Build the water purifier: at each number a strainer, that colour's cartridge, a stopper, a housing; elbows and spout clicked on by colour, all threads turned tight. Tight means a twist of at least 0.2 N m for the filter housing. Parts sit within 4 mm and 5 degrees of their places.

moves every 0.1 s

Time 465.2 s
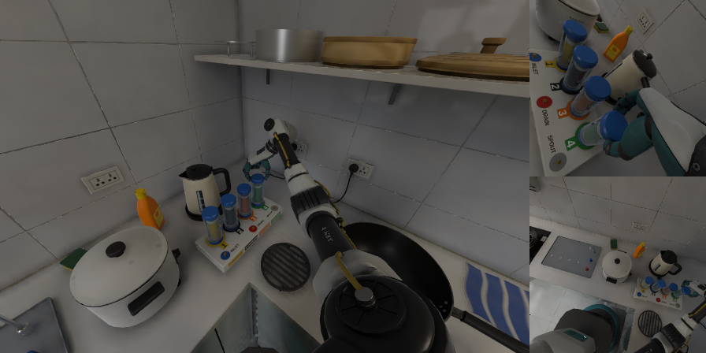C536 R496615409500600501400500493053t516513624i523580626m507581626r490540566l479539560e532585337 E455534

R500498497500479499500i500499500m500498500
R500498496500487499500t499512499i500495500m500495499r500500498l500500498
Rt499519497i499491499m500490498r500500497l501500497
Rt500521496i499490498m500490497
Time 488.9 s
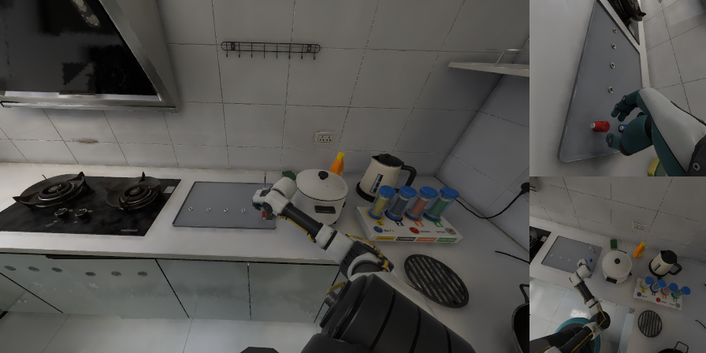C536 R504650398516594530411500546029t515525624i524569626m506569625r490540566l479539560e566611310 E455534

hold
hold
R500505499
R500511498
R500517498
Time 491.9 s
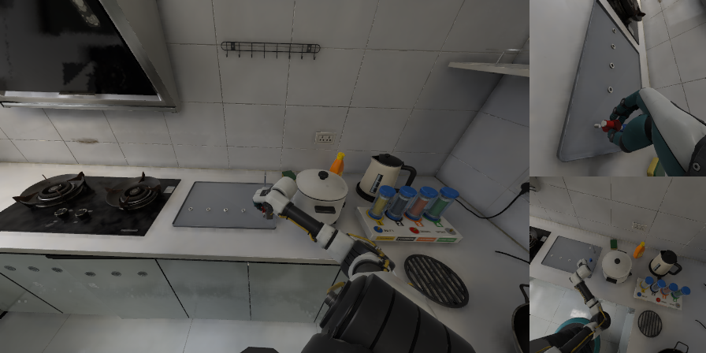C536 R504648398516594530411500546014t515532624i524560626m506562625r490541558l479540553e567611310 E455534

R500451499
R499442499r499501499l500501499
R499439498
R499439498
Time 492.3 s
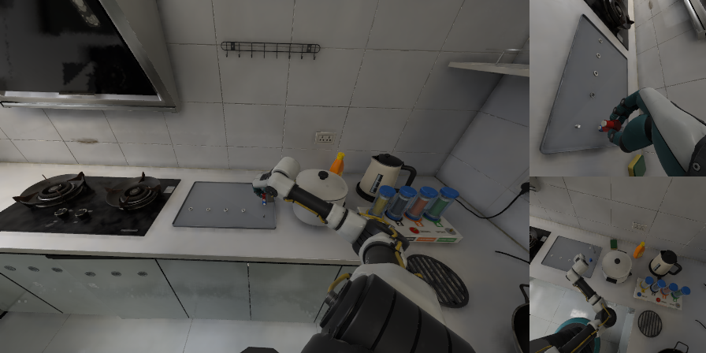C536 R504627397516594530411500546014t515532624i524560626m506562625r490542557l478542552e573598317 E455534

R500439499r500501499
R500440499
R499439499
R499443499
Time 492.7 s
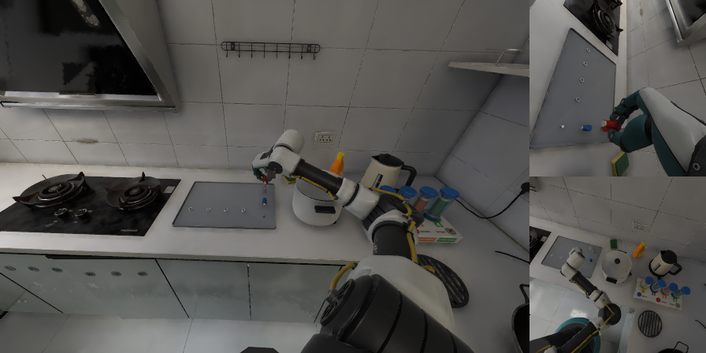C536 R504604397516594530411500546014t515532624i524560626m506562625r490542556l478542551e577582323 E455534

R499451499
R500465499
R500481499
hold
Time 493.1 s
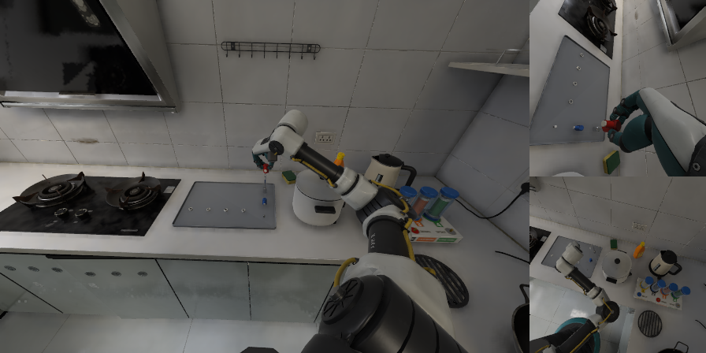C536 R505593397516594530411500546014t515532624i524560626m506562625r490542556l478542551e574579326 E455534

hold
hold
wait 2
R498499499
hold
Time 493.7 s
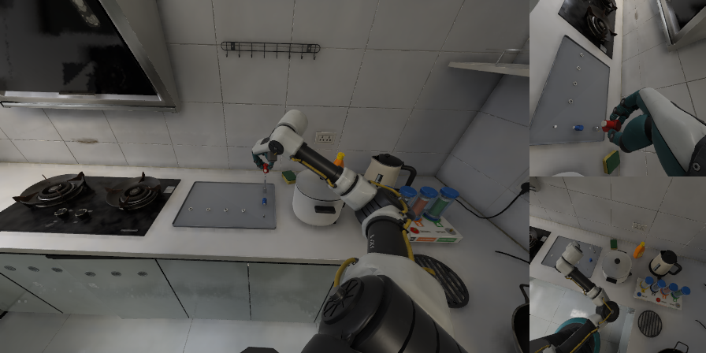C536 R504593397516594530411500546014t515532624i524560626m506562625r490542556l478542551e574580326 E455534

hold
hold
B500500499
Rt500516495i498489496m500492496r500501500 B499498493
B497494480
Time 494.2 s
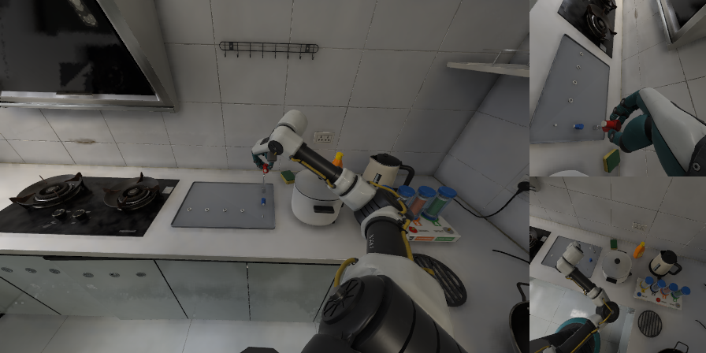C536 R504593397516594530411500546014t515532624i524560626m506561625r490543556l478542551e573581326 E455534

B494489465
B491485451
B488483441
B487480432
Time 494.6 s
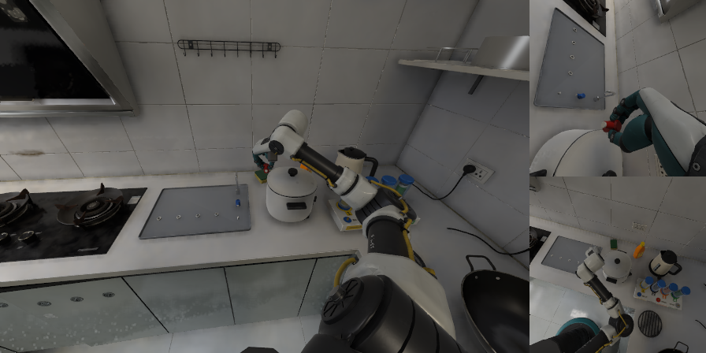C536 R505593397516594530411500546014t514531624i524560626m506561625r490543556l478542551e570580327 E455534

B486479426
B486478424
B485478425
B486479428
